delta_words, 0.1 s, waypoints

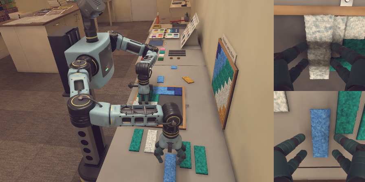R 87 648 513, 0 100 1, 98 0 -19, 52, tips 19 -34 131, 19 34 131, -19 34 131, -19 -34 131. L 1 666 924, 0 100 0, 19 0 98, 43, tips 19 29 131, 19 -30 131, -19 -30 131, -19 30 131. Base. Camera 711, -4 53 85, 100 7 0

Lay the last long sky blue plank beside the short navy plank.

R up 2 away 3 tipaway 0 close 1t500501500i500500500m500500500r500500500 L away 2 tipaway 0 close 15t500497499i500506499m500505499r500494499 B505472500
